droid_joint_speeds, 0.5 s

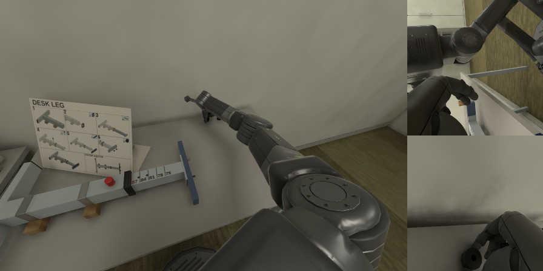R joints 64 39 -56 44 30 -68 68, 628 -516 15, 0 0 -100, 51 -86 0, 14, tips 15 27 124, 15 68 125, 6 43 74, -10 40 66, -21 39 59. L joints -49 60 60 111 -46 104 31, 216 391 174, 49 -57 -66, 77 64 1, 81, tips 15 2 124, 23 -94 125, 6 -95 125, -10 -41 66, -22 -40 59. Torso joints 285. Base. Head -37 42. Camera 80 -50 578, 56 -45 -70, -61 -79 3

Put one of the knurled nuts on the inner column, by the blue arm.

[0.11, 0.10, 0.05, 0.13, 0.20, -0.22, -0.08, 1.00, 0.002, 0.008, -0.002, 0.002, -0.009, -0.002, 0.000, 0.000, -0.007, 0.000, 0.000, -0.009, 0.001, 0.000, -0.006, 0.00, 0.00, 0.00, 0.00, 0.00, 0.00, 0.00, 0.15, 0.000, 0.000, 0.000, 0.000, 0.000, 0.000, 0.000, 0.000, 0.000, 0.000, 0.000, 0.000, 0.000, 0.000, 0.000, 0.001, 0.000, 0.000, 0.000, 0.00, 0.00]
